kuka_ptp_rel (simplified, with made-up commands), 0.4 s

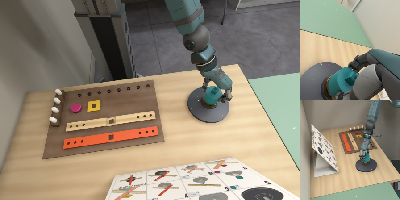R joints -57 73 73 -3 0, 422 578 89, 0 0 -100, 55 84 0, 50, tips 15 13 124, 24 78 125, 6 78 125. Torso joints 820. Base. Camera 774 392 605, -51 -9 -86, -9 99 -5

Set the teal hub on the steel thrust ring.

PTP_REL {A1 -0.01, A2 0.10, A3 -0.26, A4 0.16, A5 0.01}
GRIP(59.3)
SET_thumb({thumb_x -2.5, thumb_y -19.8, thumb_z 1.2})
SET_index({index_x 1.2, index_y 12.4, index_z 0.3})
SET_middle({middle_x 0.0, middle_y 12.1, middle_z 1.3})
